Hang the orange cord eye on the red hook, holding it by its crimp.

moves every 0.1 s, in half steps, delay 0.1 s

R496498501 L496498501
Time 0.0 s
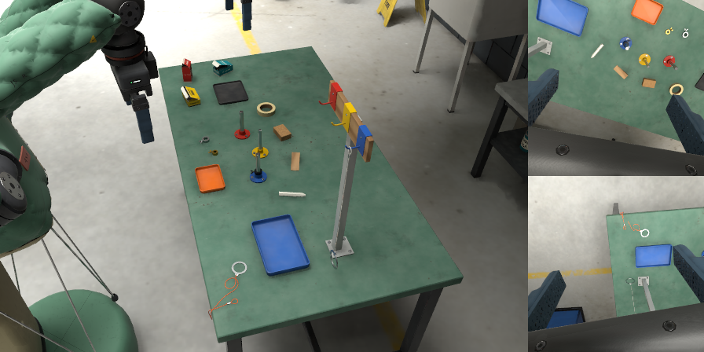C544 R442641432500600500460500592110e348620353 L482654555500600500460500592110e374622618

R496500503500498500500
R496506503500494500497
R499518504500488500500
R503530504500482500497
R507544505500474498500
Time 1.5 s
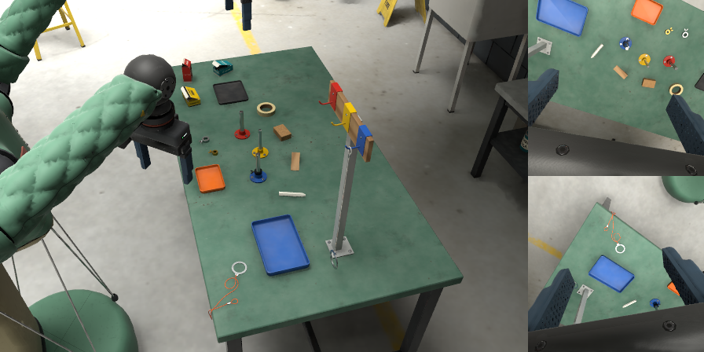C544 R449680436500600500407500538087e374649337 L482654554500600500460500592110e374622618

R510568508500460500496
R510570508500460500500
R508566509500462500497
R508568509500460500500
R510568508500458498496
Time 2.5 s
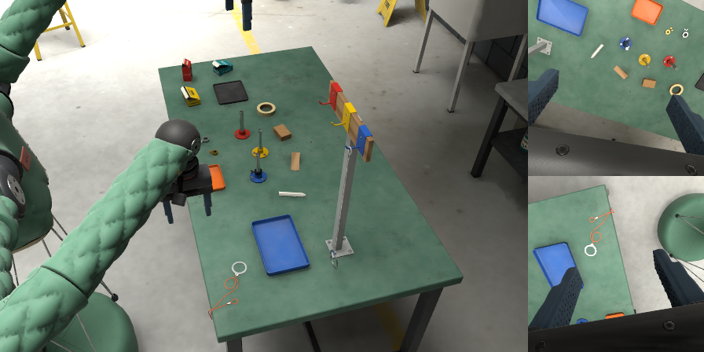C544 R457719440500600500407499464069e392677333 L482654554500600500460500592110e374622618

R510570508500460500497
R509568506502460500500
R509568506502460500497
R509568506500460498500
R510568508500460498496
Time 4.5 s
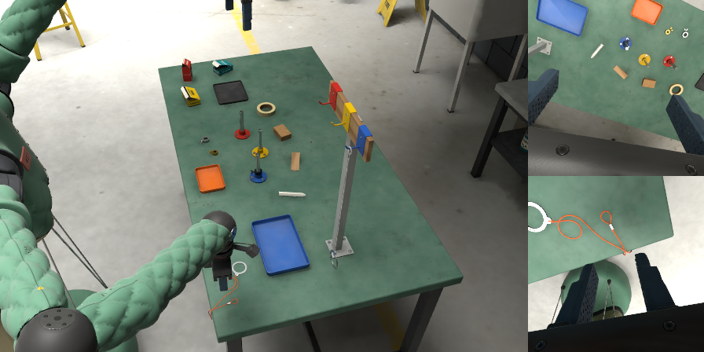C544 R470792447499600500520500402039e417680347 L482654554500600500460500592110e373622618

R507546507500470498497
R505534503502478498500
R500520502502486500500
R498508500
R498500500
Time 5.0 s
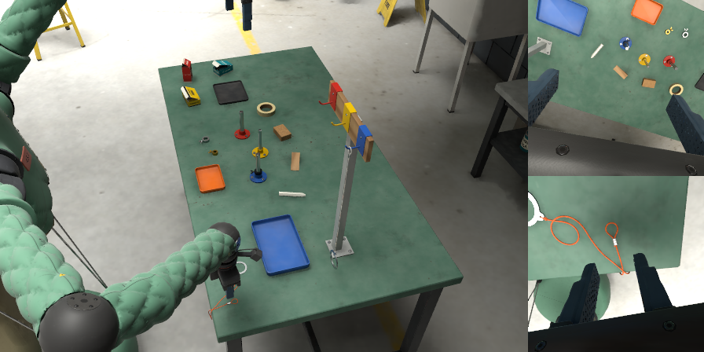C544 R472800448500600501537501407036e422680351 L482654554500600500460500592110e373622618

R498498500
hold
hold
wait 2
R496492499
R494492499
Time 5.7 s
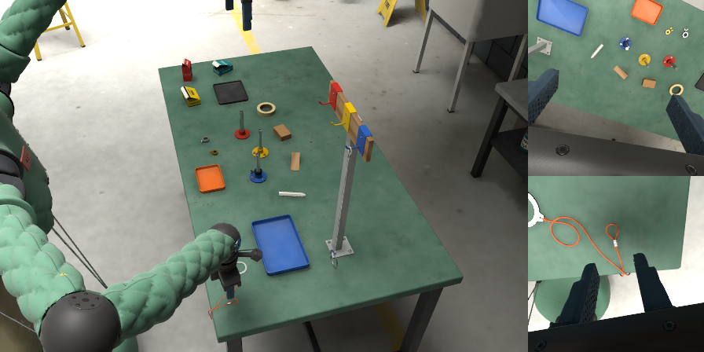C544 R472800448500600501537501407036e422680351 L482654554500600500460500592110e373622618

hold
R496496501
hold
R498496500500500500496
R498504500498500500500
R496516501498500498487
R496534501
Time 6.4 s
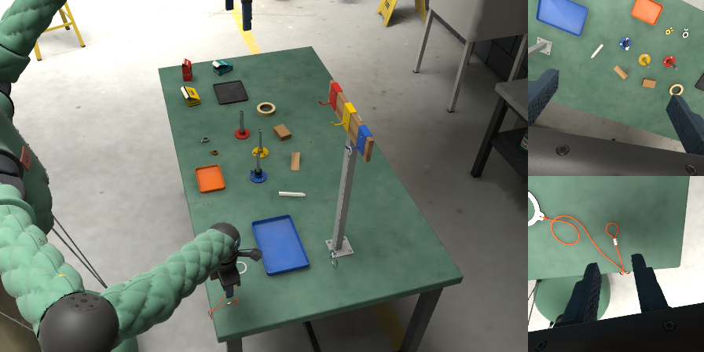C544 R472801448500600500537500407023e423679353 L482654554500600500460500592110e373622618

R496550501500500500493
R496556501
R496550501500498500500e536516530
R496538501
R496526501
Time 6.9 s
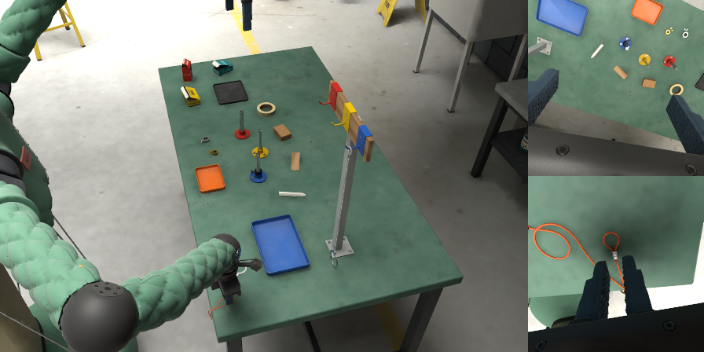C544 R471814448500600499538500408015e430682358 L482654554500600500460500592110e373622618

R496514501
R496508501
hold
hold
hold
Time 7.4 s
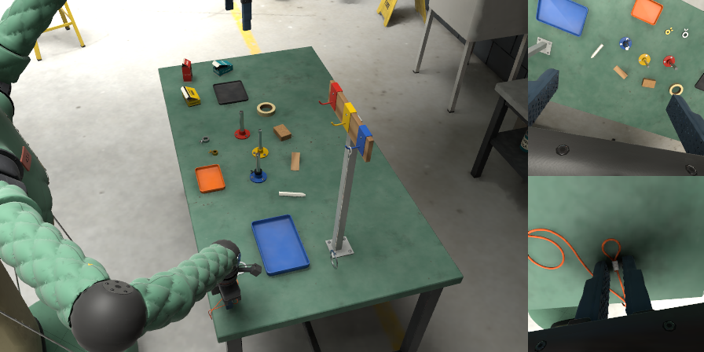C544 R471818448500600500538500408015e431682359 L482654554500600500460500592110e373622618

R498498500500500500485
hold
hold
hold
R496494501
R496484501
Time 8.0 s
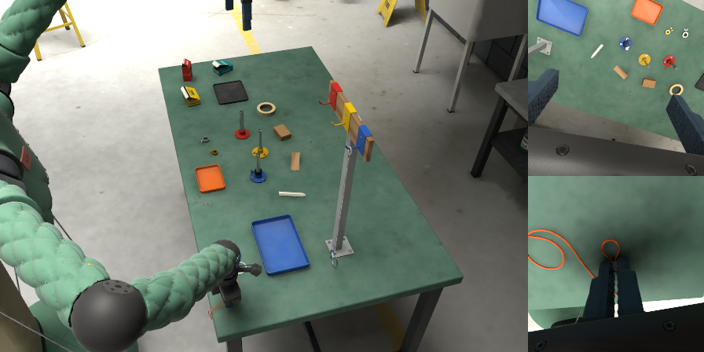C544 R471818448500600500538500408005e431682359 L482654554500600500460500592110e373622618

R496470503500500498500
R499448506501502496500
R501426514503502493500
R502404524504502491500e474482480
R503394530504502489500e477480486
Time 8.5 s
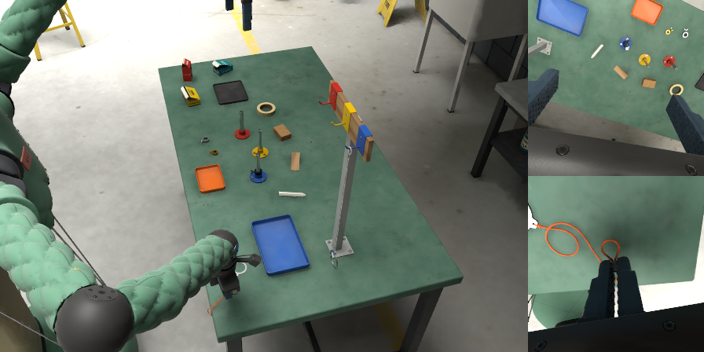C544 R472801452505600502537500407005e425679354 L482654554500600500460500592110e373622619

R506388535504502487500e479478487
R507386539505502485500e483474495
R508384541507502482500
R507384539507502482500
R505384540505502485500
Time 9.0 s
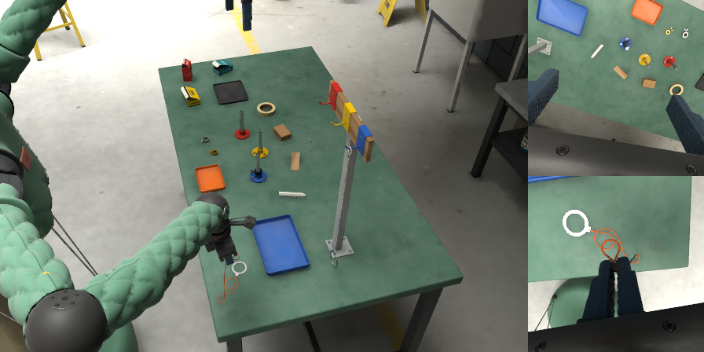C544 R474772461519598507535500406005e417674349 L482654554500600500460500592110e373622618

R506384542505502485500e494460511
R506386542505502485500e496462513
R505386540505502483500
R507386539505504483500
R505388540507502484500
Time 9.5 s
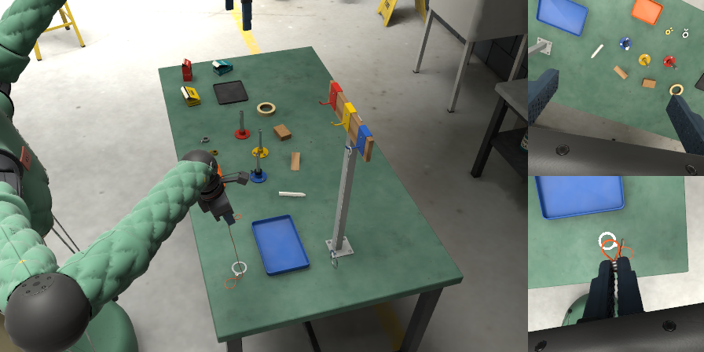C544 R476746471532594510533499406005e413663351 L482654554500600500460500592110e373622618

R505386540507502484500
R504390534505502485500e493458520
R505394528505502483500e493464516
R504396524507502482500e490470510
R501404514505502483500e487476504
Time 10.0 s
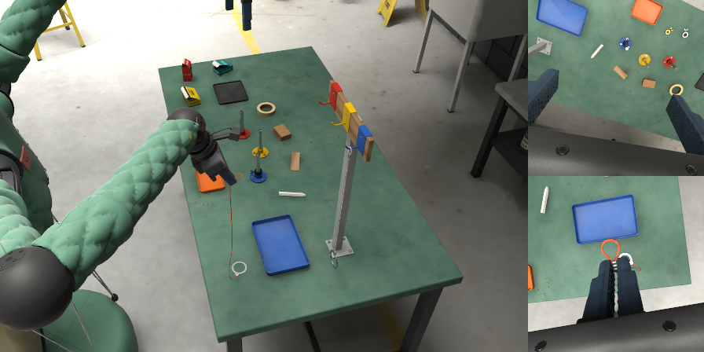C544 R478719479545588515531500405005e409652354 L482654555500600500460500592110e374621618

R499410508505504483500
R501416506505504483500
R508426511505502483500
R522438520505502483500
R536448532505502483500
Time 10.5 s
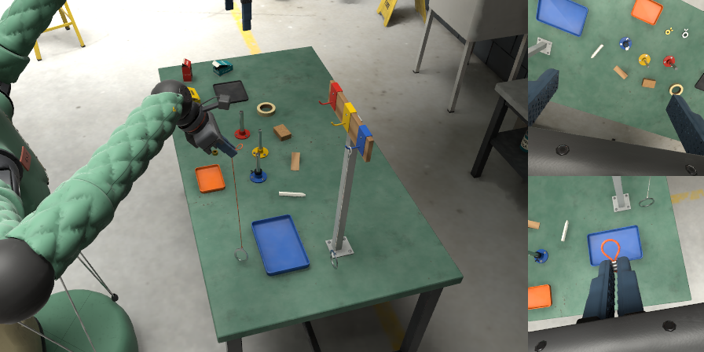C544 R481699481558580517529500404005e405646354 L482654554500600500460500592110e374622618

R548464542505502485500
R556474549505502483500e536468550
R562478550505502483500
R560478550505502483500
R560476550507502480500
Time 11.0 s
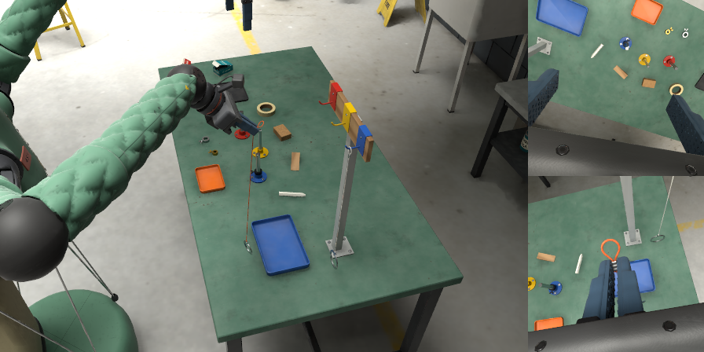C544 R496693493569570519527500404005e411637367 L482654555500600500460500592110e374622618

R560476550507502480500e544478561
R560478552505502483500e546482563
R563478554505502483500e547484567
R562478552505502481500e545486567
R558478548505502483500e542492562
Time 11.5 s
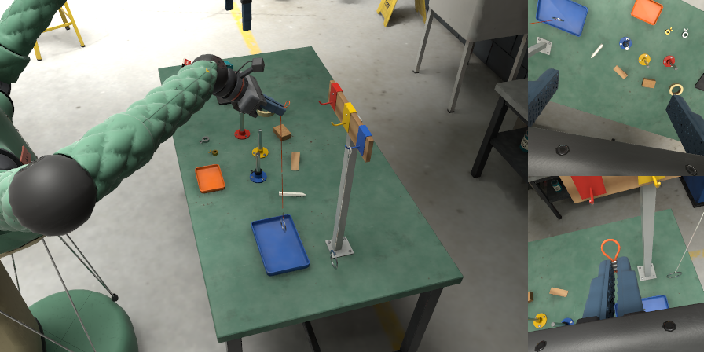C544 R513688506579558520525500403005e419631381 L482654555500600500460500592110e374621618

R550480542503502485500e539496556
R539484534504502487500
R524486522
R510490512501500494500
R503492506
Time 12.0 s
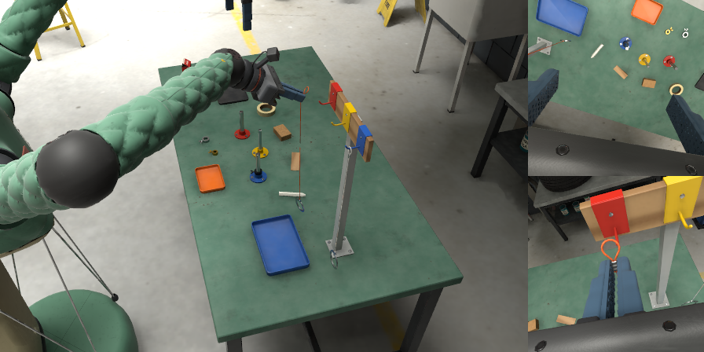C544 R523685514584550520524500403005e424629390 L482654554500600500460500592110e373621618

hold
hold
hold
hold
hold
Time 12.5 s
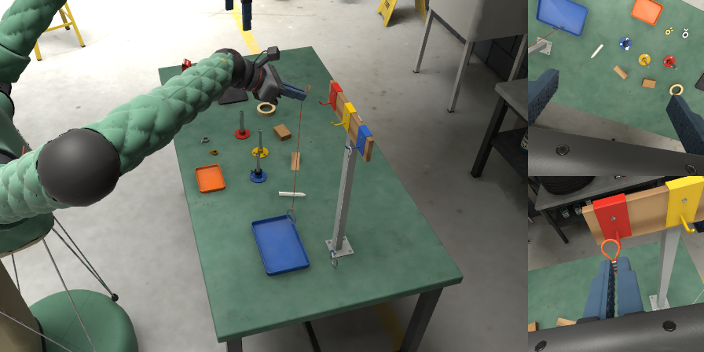C544 R523685514584550520524500403005e424629390 L482654555500600500460500592110e373622618

R496496501
hold
R498500502
R502504502
R509510502
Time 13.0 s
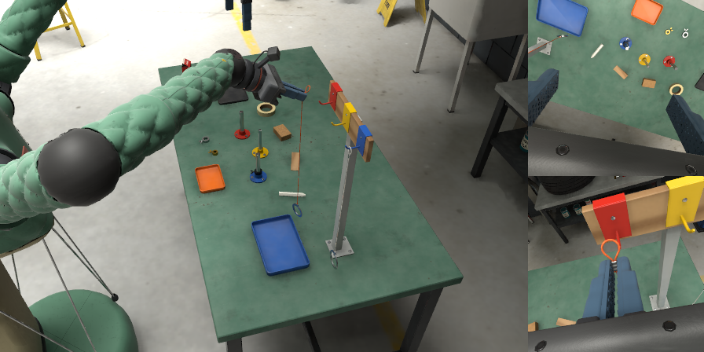C544 R524685514584550520524500403005e425629390 L482654554500600500460500592110e373622618

R513516502
R517520503
R517520503
R515520503
R513520504
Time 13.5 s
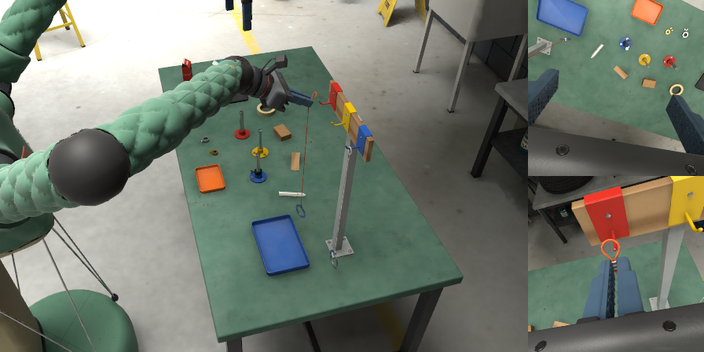C544 R528691514584550520523500403005e428631392 L482654554500600500460500592110e373622618

R511516506501500496500
R509514506e529522513
R509514504503500493500
R511514502502500491500
R511514502502500487500
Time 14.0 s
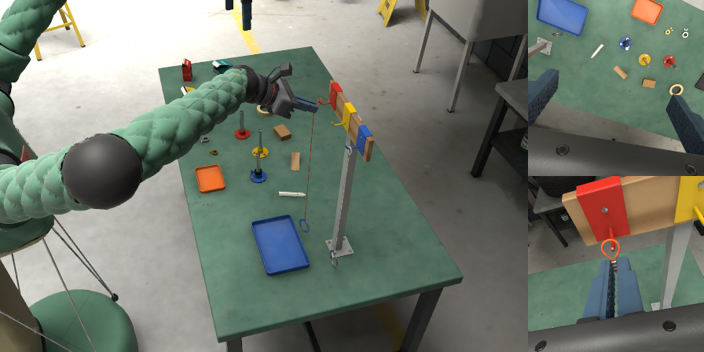C544 R532696515586546521523500403005e432635393 L482654554500600500460500592110e373621618

R509512504503500485500
R507508505505500483500
R507506505505500483500
R505504503503500485500
R503500504502500489500
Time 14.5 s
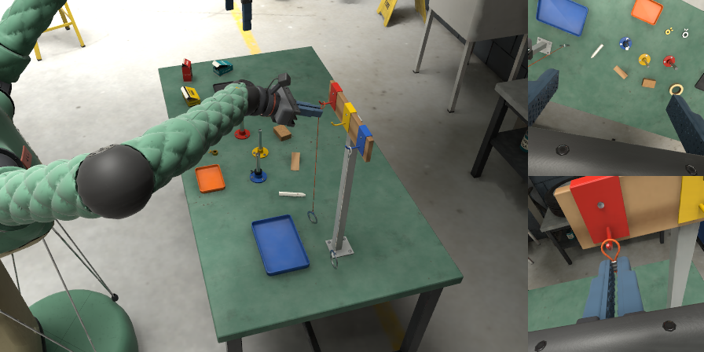C544 R535699515592533522523500403005e436640393 L482654554500600500460500592110e373621618

R498498502
R496498503500500498500
hold
hold
hold
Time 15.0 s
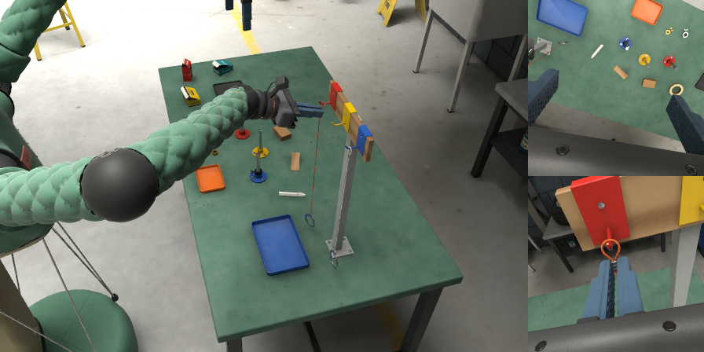C544 R535699516593530522523500403005e437641393 L482654554500600500460500592110e373621618

hold
hold
hold
R496498503500500502515
hold
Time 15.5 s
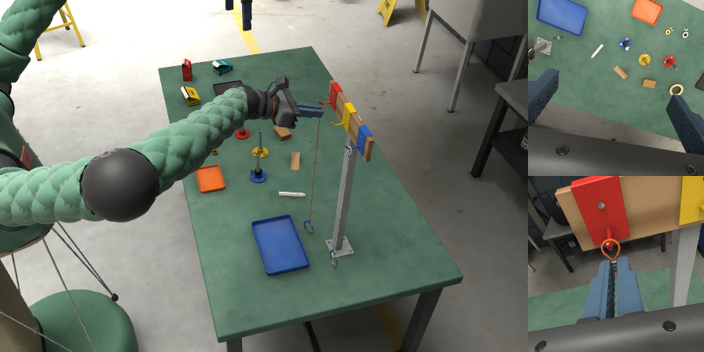C544 R535699516593530522523501403006e437641393 L482654554500600500460500592110e373621618

hold
hold
R494494499498500500503
R487494498
R477490496500500498511
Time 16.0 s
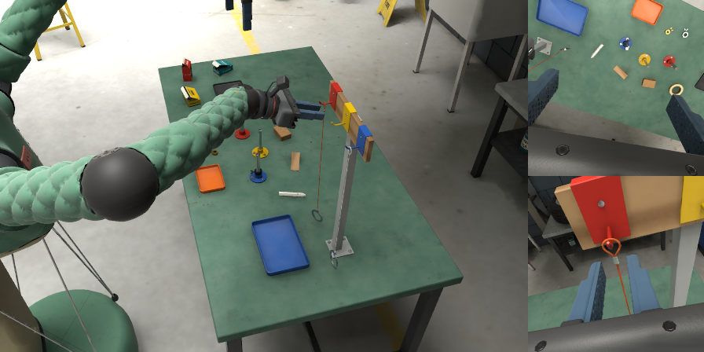C544 R535699516592531522523500403023e436641393 L482654554500600500460500592110e373621618

R462484491
R445474488500500500516e486498480
R432458484e477492474
R423448481500500500514e470488471
R421442482e466482472
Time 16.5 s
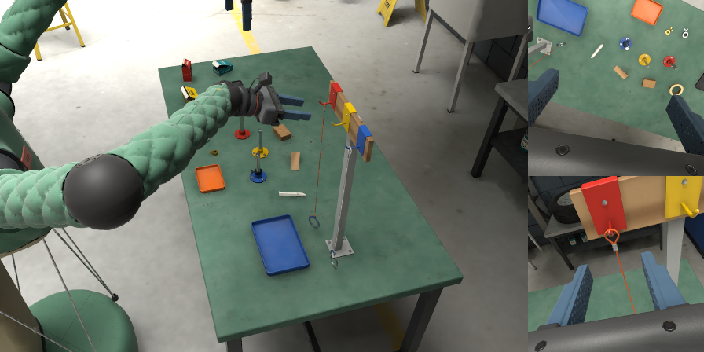C544 R519690511593531522523500403064e429638385 L482654554500600500460500592110e373621618

R430448484498500500505e471486477
R450462491
R466474494
hold
L498498502
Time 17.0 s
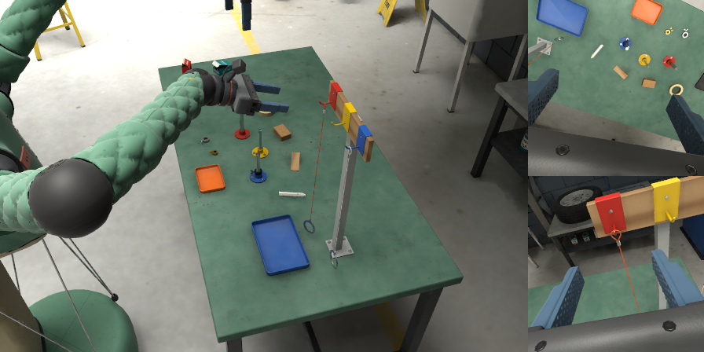C544 R510684509592531522523499403069e422635380 L482654554500600500460500592110e374622618

hold
hold
R494494501
hold
R492494503
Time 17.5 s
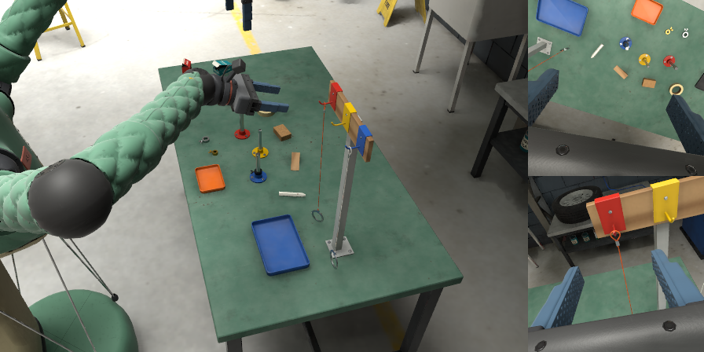C544 R510684509592531522523499403069e422635380 L482654554500600500460500592110e373622618

hold
hold
hold
hold
hold
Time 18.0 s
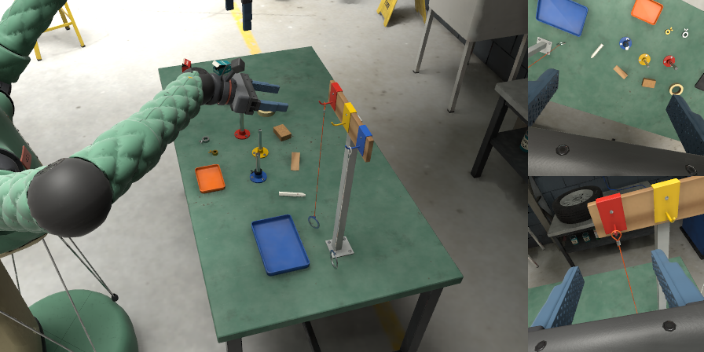C544 R510684509592531522523500403069e422635380 L482654555500600500460500592110e374622618

hold
hold
hold
hold
hold
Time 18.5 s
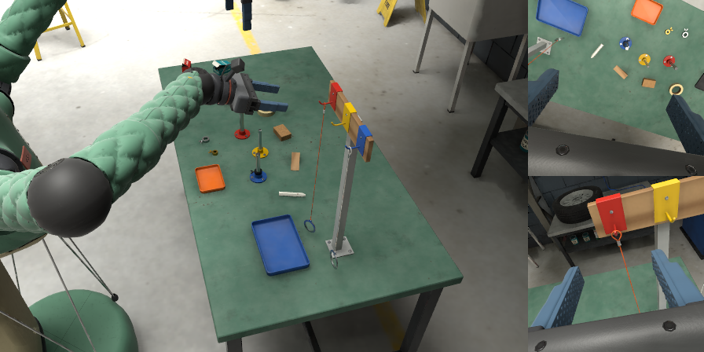C544 R510684509592531522523500403069e422635380 L482654555500600500460500592110e374622618

hold
hold
hold
hold
hold
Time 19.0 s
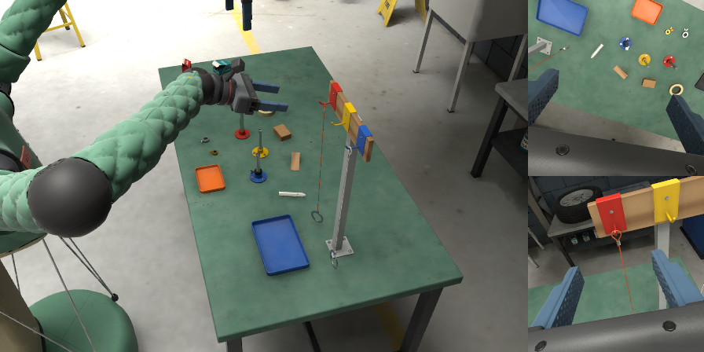C544 R510684509592531522523500403069e422635380 L482654555500600500460500592110e374622618

hold
hold
hold
hold
hold
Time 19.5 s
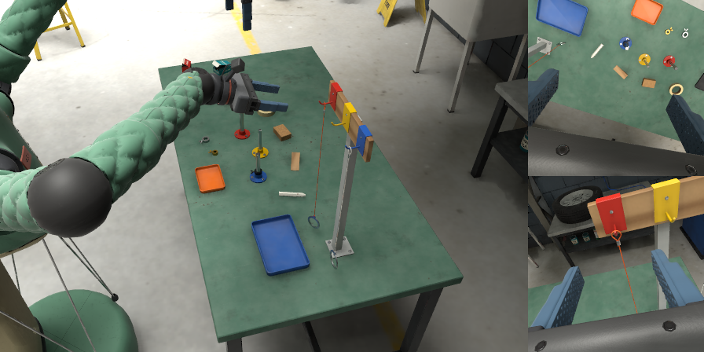C544 R510684509592531522523500403069e422635380 L482654555500600500460500592110e374622618

hold
hold
hold
hold
hold
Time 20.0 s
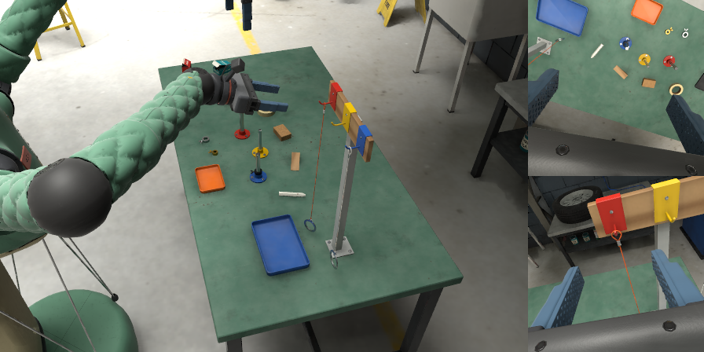C544 R510684509592531522523500403069e422635380 L482654555500600500460500592110e374622618

hold
hold
hold
hold
hold
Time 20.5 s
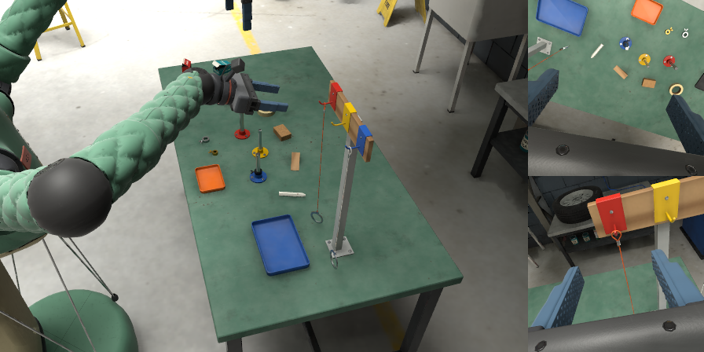C544 R510684509592531522523500403069e422635380 L482654555500600500460500592110e374622618

hold
hold
hold
hold
hold
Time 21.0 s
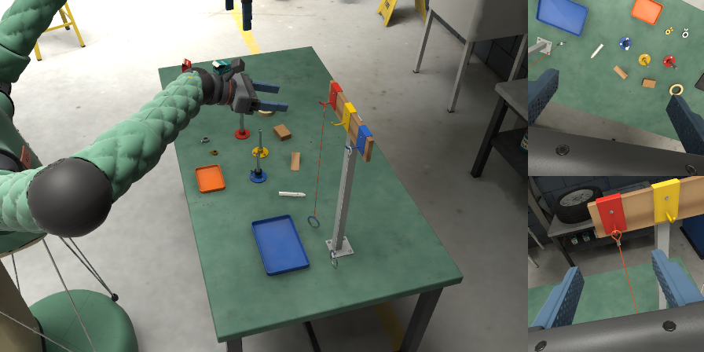C544 R510684509592531522523500403069e422635380 L482654555500600500460500592110e374622618

hold
hold
hold
hold
hold
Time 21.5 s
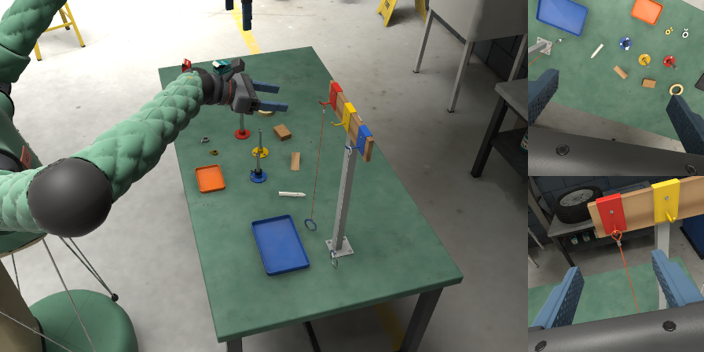C544 R510684509592531522523500403069e422635380 L482654555500600500460500592110e374622618

hold
hold
hold
hold
hold
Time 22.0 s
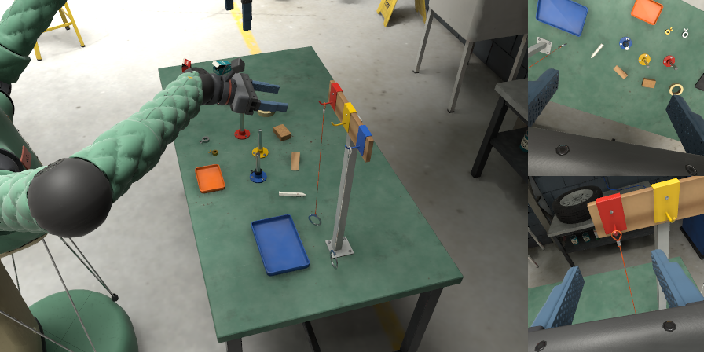C544 R510684509592531522523500403069e422635380 L482654555500600500460500592110e374622618

hold
hold
hold
hold
hold
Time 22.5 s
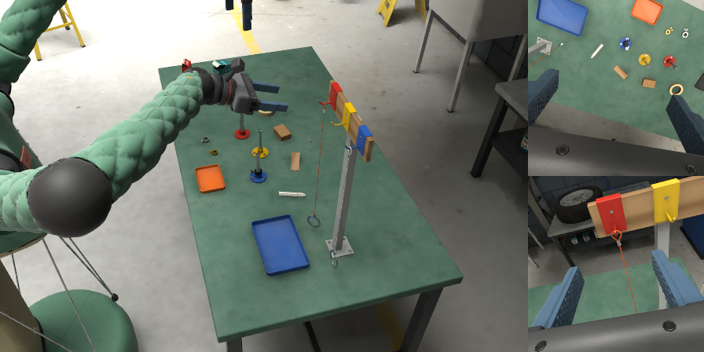C544 R510684509592531522523500403069e422635380 L482654555500600500460500592110e374622618

hold
hold
hold
hold
hold
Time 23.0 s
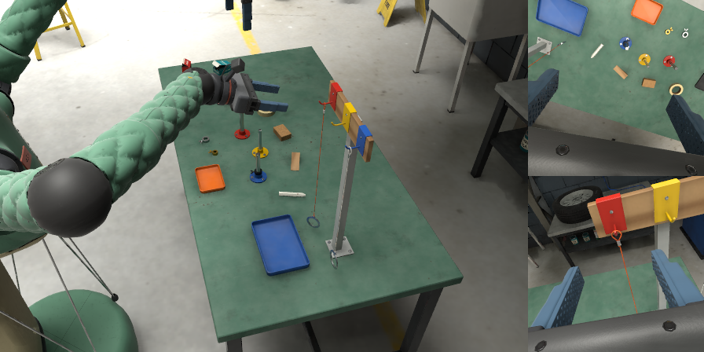C544 R510684509592531522523500403069e422635380 L482654555500600500460500592110e374622618

hold
hold
hold
hold
hold
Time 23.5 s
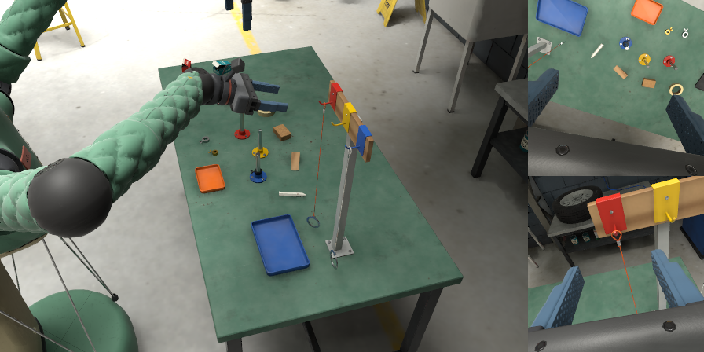C544 R510684509592531522523500403069e422635380 L482654555500600500460500592110e374622618

hold
hold
hold
hold
hold
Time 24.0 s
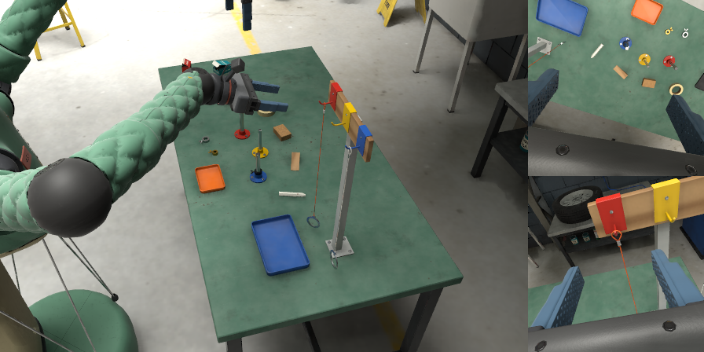C544 R510684509592531522523500403069e422635380 L482654555500600500460500592110e374622618

done
